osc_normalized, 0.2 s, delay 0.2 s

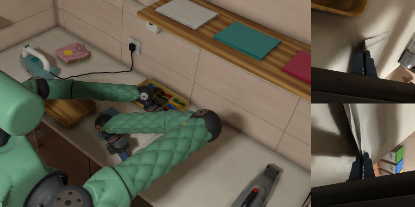R 562 -43 29, -1 -67 -74, -1 -74 67, 4. L 826 -45 28, -1 -67 -74, 0 -74 67, 4. Base. Camera -224 -679 1340, 61 41 -68, 62 -78 8

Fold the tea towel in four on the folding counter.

[0.000, 0.004, -0.001, -0.006, -0.001, 0.007, 0.54, -0.001, -0.002, 0.000, 0.000, 0.000, 0.000, 0.55, 0.000, 0.000, 0.000]
